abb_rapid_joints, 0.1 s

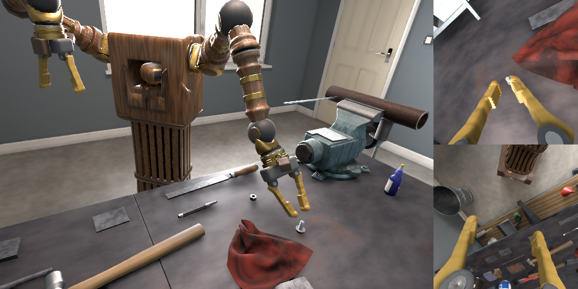R joints 121 19 77 86 119 89 -116, 467 -58 267, 0 0 -100, 0 100 0, 100. L joints 125 22 -26 96 37 16 147, 491 609 54, 38 57 -73, 62 -74 -26, 19. Torso joints 344. Camera 1008 523 457, -87 -22 -45, -27 96 6
T_ROB_R: MoveAbsJ [121.4,18.6,76.6,86.3,118.8,89.5,-116.0], vmax, fine, tool0;
T_ROB_R: g_MoveTo 100.0;
T_ROB_L: MoveAbsJ [125.3,21.5,-25.5,95.7,36.6,15.7,147.2], vmax, fine, tool0;
T_ROB_L: g_MoveTo 19.0;
Set_torso [343.9];

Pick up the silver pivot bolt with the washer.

T_ROB_L: MoveAbsJ [126.5,23.4,-26.9,91.0,47.6,4.6,149.8], vmax, fine, tool0;
